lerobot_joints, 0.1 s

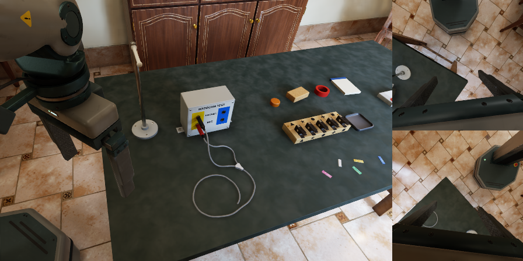R joints 17 129 -25 133 117 -64 23, 321 -492 217, 0 0 -100, 0 100 0, 128. L joints 94 9 -85 87 -86 96 -102, 600 -50 171, 0 0 -100, 0 100 0, 128. Torso joints 604. Camera 189 -752 583, 61 32 -72, 51 -86 5
{"right_j1.pos": 17.4, "right_j2.pos": 128.7, "right_j3.pos": -25.0, "right_j4.pos": 133.5, "right_j5.pos": 116.7, "right_j6.pos": -63.7, "right_j7.pos": 22.6, "right_grip.pos": 100, "left_j1.pos": 94.3, "left_j2.pos": 8.8, "left_j3.pos": -84.9, "left_j4.pos": 86.6, "left_j5.pos": -86.1, "left_j6.pos": 95.9, "left_j7.pos": -101.8, "left_grip.pos": 100, "t1.pos": 604.3}

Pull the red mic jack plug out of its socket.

{"right_j1.pos": 17.7, "right_j2.pos": 129.1, "right_j3.pos": -24.5, "right_j4.pos": 133.3, "right_j5.pos": 117.6, "right_j6.pos": -64.2, "right_j7.pos": 22.4, "right_grip.pos": 100, "left_j1.pos": 94.8, "left_j2.pos": 8.7, "left_j3.pos": -84.7, "left_j4.pos": 86.4, "left_j5.pos": -85.6, "left_j6.pos": 96.3, "left_j7.pos": -101.8, "left_grip.pos": 100, "t1.pos": 586.6}
